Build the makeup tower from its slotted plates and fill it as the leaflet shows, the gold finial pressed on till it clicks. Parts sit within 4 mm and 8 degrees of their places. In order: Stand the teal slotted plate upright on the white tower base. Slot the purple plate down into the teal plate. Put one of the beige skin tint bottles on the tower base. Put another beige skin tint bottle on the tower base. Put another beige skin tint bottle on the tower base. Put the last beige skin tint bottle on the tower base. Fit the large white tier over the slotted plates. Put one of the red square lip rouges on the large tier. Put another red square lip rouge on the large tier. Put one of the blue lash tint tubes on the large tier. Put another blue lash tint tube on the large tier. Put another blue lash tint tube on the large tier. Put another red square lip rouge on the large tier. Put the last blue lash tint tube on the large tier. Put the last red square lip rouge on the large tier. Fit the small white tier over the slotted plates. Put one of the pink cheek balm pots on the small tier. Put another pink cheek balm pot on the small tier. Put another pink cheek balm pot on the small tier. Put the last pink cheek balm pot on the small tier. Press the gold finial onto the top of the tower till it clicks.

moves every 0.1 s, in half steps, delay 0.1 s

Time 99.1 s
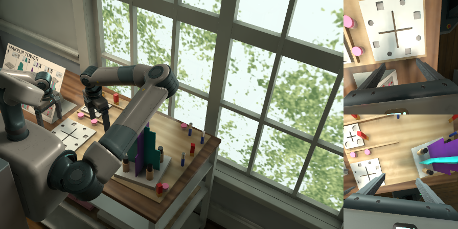C539 R429789583506600505561500421110e495695539 L359830627500600500450500414110e277747611

R470546520499552503500
R470546520499552503500e461524535
R470548520499552503500e462524533
R468546521501552504500
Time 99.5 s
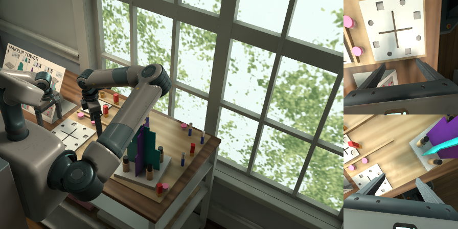C539 R424797587506600502536500407110e489699544 L359830627500600500450500414110e277747611

R468546521501552504500
R468546521501552504500
R471546522501552504500
R471548522502552503500 L501498497
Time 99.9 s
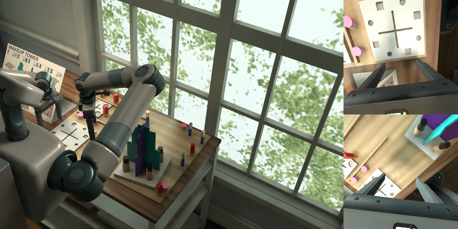C539 R419804590504600500508500400110e483703549 L359830627500600500450500414110e277747611

R469546523502552503500
R468548521502552503500
R469546523502552503500
R470548520501550504500e463530524
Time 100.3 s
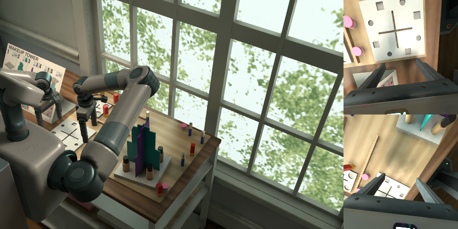C539 R414812594502600499479500402110e478708554 L359830627500600500450500414110e277747611

R473560518501546504500e466540525
R478572514501538502500
R485572510501524502500
R493564504
